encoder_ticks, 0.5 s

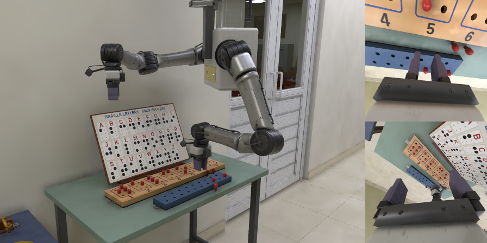R joints 81 -15 -73 56 72 -101 68, 540 177 396, 0 0 -100, 0 -100 0, 94. L joints -18 32 -45 128 8 -93 -3, 163 154 53, 1 0 -100, -82 -57 0, 26. Torso joints 509. Base. Camera 457 1499 581, -15 -96 -22, -99 15 1
2972,1878,1221,2686,2864,897,2821,94,1847,2409,1537,3504,2138,995,2019,26,509,0,0,2048

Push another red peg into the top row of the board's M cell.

2973,1879,1221,2686,2864,897,2821,94,1735,2514,1571,3536,2127,1103,2039,26,508,0,0,2048
